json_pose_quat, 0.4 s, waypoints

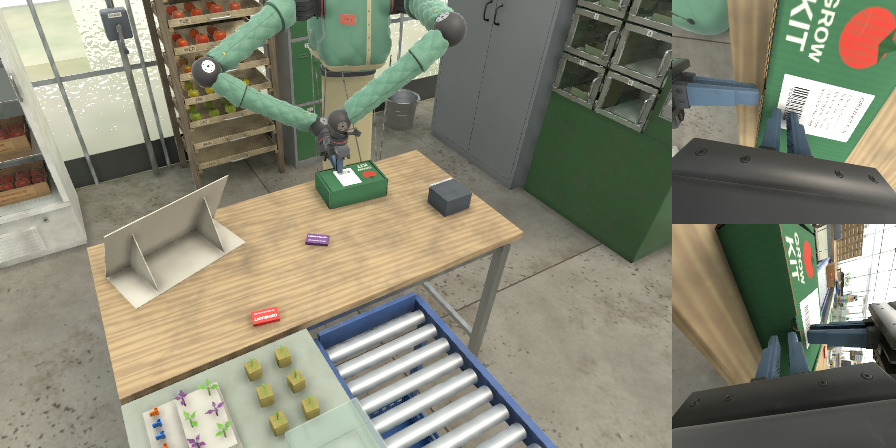R 664 -155 63, 88 24 -42, 41 11 91, 13. L 721 -155 92, -2 0 -100, 97 26 -2, 10. Base. Camera 2336 -358 1135, -77 9 -63, 12 99 0
{"right": {"position": [0.664, -0.155, 0.063], "rotation": [0.327, 0.513, 0.669, 0.428], "gripper": 0.013}, "left": {"position": [0.721, -0.155, 0.092], "rotation": [0.007, -0.610, -0.793, 0.006], "gripper": 0.010}, "base": [0.000, 0.000, 0.000]}

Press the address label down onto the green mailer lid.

{"right": {"position": [0.631, -0.198, 0.108], "gripper": 0.052}, "left": {"position": [0.722, -0.120, 0.168], "rotation": [0.008, -0.610, -0.793, 0.010], "gripper": 0.044}}
